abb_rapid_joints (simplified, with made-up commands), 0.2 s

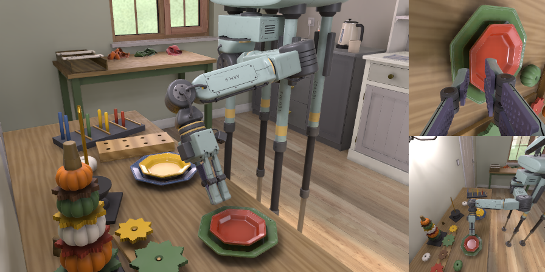R joints -78 104 99 100 111 90 160, 689 389 73, 4 57 -82, 5 82 58, 19. Torso joints 615. Base. Camera 1159 877 499, -61 -69 -38, -75 66 0
MoveAbsJ [-77.9,104.1,99.1,100.0,111.0,89.7,160.4], v10, fine, tool0;
g_MoveTo 19.3;
Set_torso [614.6];
Set_base [0.0,0.0,0.0];

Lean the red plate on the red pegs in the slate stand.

MoveAbsJ [-77.8,102.8,100.9,98.7,112.6,87.9,160.7], v150, fine, tool0;
